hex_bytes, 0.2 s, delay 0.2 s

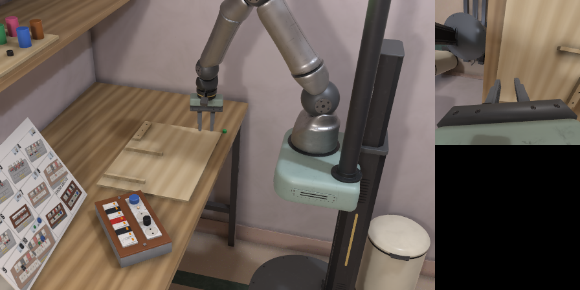R -19 901 1554, -1 100 0, -100 -1 -1, 29. Base. Camera 996, 1 53 85, 100 -2 0

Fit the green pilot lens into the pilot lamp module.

5D56C08937EC8067E9BB9800800800
